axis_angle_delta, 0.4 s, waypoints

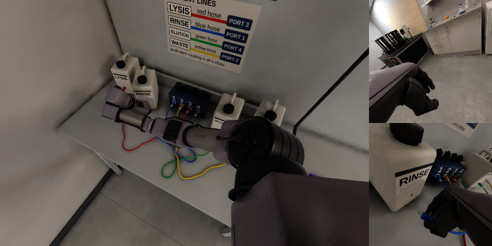R 456 -611 912, 20 -10 -97, -90 -41 -14, 8, tips 15 34 123, 21 58 125, 5 58 125, -12 42 56, -28 39 51. L 413 602 956, 11 13 -99, 45 -89 -6, 23, tips 15 -28 124, 22 -66 125, 5 -66 125, -11 -40 66, -27 -38 59. Base. Head -84 55. Camera 168 -72 1630, 6 -57 -82, -99 -11 0

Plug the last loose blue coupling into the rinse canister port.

right position: -1.2 -0.4 0.0; rotation: 0.13 -0.41 -0.90 17.8; gripper: 0.0; thumb: 0.6 3.4 -1.7; index: -0.2 -1.9 -0.8; middle: 0.0 -1.7 -0.9; ring: 0.0 -0.1 0.1; little: 0.0 0.0 0.0
left position: 0.0 0.1 0.0; rotation: -0.87 0.08 -0.49 0.5; gripper: 2.3; thumb: 0.0 0.1 0.0; index: 0.0 -0.1 0.0; middle: 0.0 -0.1 0.0; ring: 0.0 0.0 -0.1; little: 0.0 0.0 0.0
base: 0.0 0.0 0.0
head: 0.1 0.0
